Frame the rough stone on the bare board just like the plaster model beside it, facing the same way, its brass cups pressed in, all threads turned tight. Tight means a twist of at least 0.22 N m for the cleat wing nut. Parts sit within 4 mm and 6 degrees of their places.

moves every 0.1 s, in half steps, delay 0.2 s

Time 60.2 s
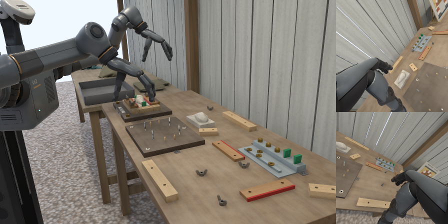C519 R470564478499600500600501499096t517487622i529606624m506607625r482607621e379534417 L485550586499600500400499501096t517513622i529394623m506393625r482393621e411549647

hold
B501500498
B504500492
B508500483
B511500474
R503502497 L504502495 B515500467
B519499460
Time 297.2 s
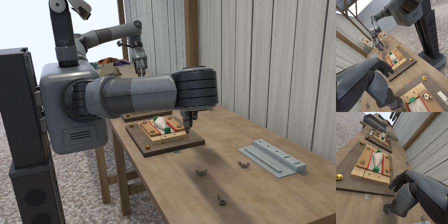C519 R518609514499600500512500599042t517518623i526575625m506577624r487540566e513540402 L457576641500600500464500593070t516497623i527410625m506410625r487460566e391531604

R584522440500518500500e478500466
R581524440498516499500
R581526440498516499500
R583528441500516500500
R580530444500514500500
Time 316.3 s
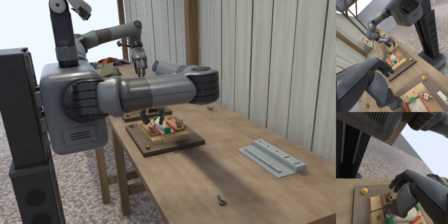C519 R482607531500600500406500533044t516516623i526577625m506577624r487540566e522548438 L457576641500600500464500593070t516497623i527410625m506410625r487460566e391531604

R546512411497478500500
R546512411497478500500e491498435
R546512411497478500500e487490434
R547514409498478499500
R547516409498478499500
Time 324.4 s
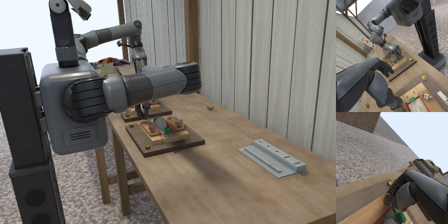C519 R466613569500600500422500563007t516533624i524555625m506557625r486542556e512548472 L457576641500600500464500593070t516497623i527410625m506410625r487460566e391531604

R503500500500500503500
R503500500499500504500
R503502500499500507500
R503506500498500509500
R503508500498500506500
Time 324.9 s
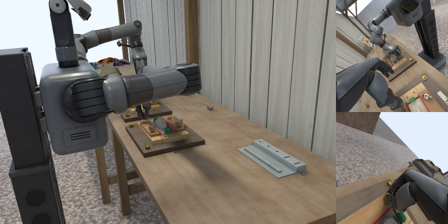C519 R467613569496600499423497563007t517532624i524555625m506557624r486542556e512550472 L457576641500600500464500593070t516497623i527410625m506410625r487460566e391531604

R500510500
R498510499
R500508500
Rt502515496i499489496m500495498
R503502500
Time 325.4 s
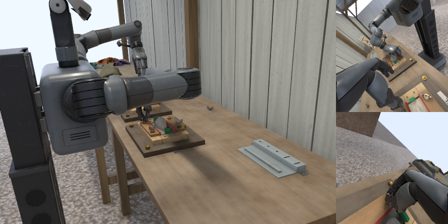C519 R467615569494600498423496563007t518533624i524555625m506557625r486542556e512553472 L457576641500600500464500593070t516497623i527410625m506410625r487460566e391531604

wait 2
Rt500507498i500494498m500497499 L503500500500498500500t500494500i500504500m500506500
Rt500500499i500501500m500499500 L507502501500496500500t500488500i499509500m500511500
Rt500499500m500501500 L517504501500490500500t500488500i499510500m500512500
R503500500t500499500i500501500m500502500 L527506502500484500500t501495500i500501500m500502500
Rt500498500i500502500m500502500 L540510502500476500500t502478497i499510499m500510498r500499498
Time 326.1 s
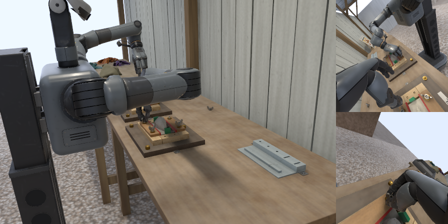C519 R467615569494600499423496563009t517531624i524556625m506558625r486542556e512553472 L458576641500600500462500592055t516489624i527417625m506418625r487460566e391531604

R500496500t500497500i500502500m500503500 L548512501500468500500t500498500i500504500m500502500r500499500
R500486500t500493500i501511499m500509499r500499504e501490498 L554514501500466500500t501485497i499510498m500510498r500500499
R500476497t500492499i502516498m500511499r500498506e503484497 L558516502501464498500t499509501i500498500m500497501r500500501
R502470491t500495500i501511499m500508500r500498507e505480494 L557518503501462498500
R506464484i500503500r500499506 L556520502501462498500m500495501r500500501
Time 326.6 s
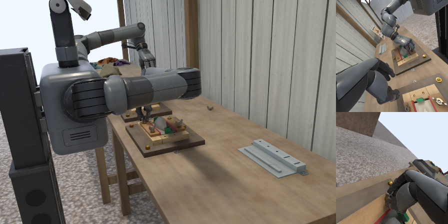C519 R467613569494600499423496563022t517526624i525564625m506565624r487542559e512551472 L471579642499600500438500579030t518474622i526427624m506427623r487459565e394533605

R517464464500504500500r500500504 L557520501501464498500i500499500
R528470445500506500500 L558520502500464500500
R536476429500506500500r500500501e528476422 L560520500500462500500
R542480415500506500500r500500501e527478408 L560522500501462498500
R544482407500506500500e522482399 L557524501501464498500
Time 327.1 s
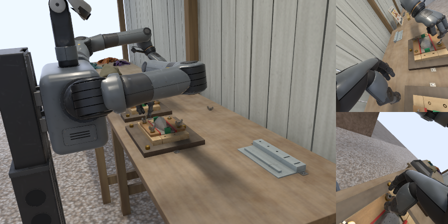C519 R472605560494600499425496566032t517522624i526571624m506571625r487540566e518545459 L487585643499600500415499552045t517484624i526423625m506422625r487460566e397535607

R545482405498508499500 L557526501501462498500
R545482405498508499500 L558526502501462498500
R545484405498506499500 L558526502501464498500
R547484406497506500500e489488394 L557528503501464498500
R547484406497508500500e479484397 L558528502501462498500
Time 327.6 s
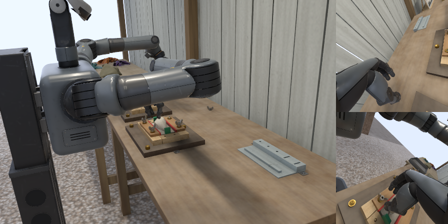C519 R484600534495600500430496571032t517522624i526570624m506571625r487540567e521542429 L503592643499600500402499519045t517484624i526423625m506422625r487460566e403539608

R547482406498508499500e471486398 L558530502503462500500
R545484405498506499500e463488404 L558532502503464500500
R547482403497506500500e454486405 L558534502501462498500
R545482405497508500500e448484415 L558534502500462500500
R547482406498508499500e442482420 L557534503500462500500
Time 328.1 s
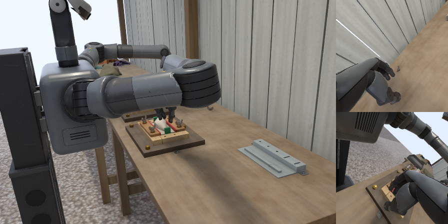C519 R496595508496600500435497576032t517522624i526570624m506571625r487540567e512538401 L519600644499600500401499484045t517484624i526423625m506422625r487460566e413543609

R547482406498506499500e438482428 L557536503503462500500
R547482406497506500500e436482433 L557536503503462500500
R548482405499508502500 L559538505502462501500
R548484405500508500500 L559540505502462501500e573524481
R548482405498508499500 L558540502503462500500
